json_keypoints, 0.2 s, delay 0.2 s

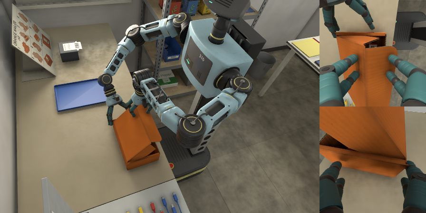R 464 -49 798, -16 75 -64, 98 21 -1, 112, tips 18 -66 131, 19 66 131, -19 66 131, -19 -66 131. L 393 29 938, 1 0 -100, -100 2 -1, 55, tips 19 36 131, 19 -35 131, -19 -35 131, -19 35 131. Base. Camera 658 612 1794, -34 -52 -78, -91 40 13
{"right": {"points": [483.0, -138.7, 875.3, 399.2, -62.3, 798.6, 528.1, -35.2, 797.9], "thumb": [18.5, -65.8, 131.2], "index": [18.6, 66.5, 131.1], "middle": [-18.6, 65.9, 130.8], "ring": [-18.6, -65.8, 130.9]}, "left": {"points": [392.4, 28.8, 1058.1, 355.8, 29.8, 937.8, 430.8, 28.6, 938.4], "thumb": [18.6, 36.2, 131.1], "index": [18.6, -35.0, 130.9], "middle": [-18.6, -35.0, 130.9], "ring": [-18.6, 35.5, 130.9]}, "base": [0.0, 0.0, 0.000]}

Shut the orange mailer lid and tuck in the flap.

{"right": {"points": [483.2, -138.7, 875.2, 399.4, -62.3, 798.5, 528.3, -35.3, 797.8], "index": [18.6, 66.2, 131.3], "middle": [-18.6, 65.6, 131.3], "ring": [-18.6, -66.6, 131.4]}, "left": {"points": [344.9, 29.6, 1021.1, 345.7, 30.3, 895.7, 415.2, 28.8, 917.3], "thumb": [18.7, 34.6, 131.3], "index": [18.6, -35.2, 131.0], "middle": [-18.6, -34.5, 131.0], "ring": [-18.6, 34.6, 130.9]}}
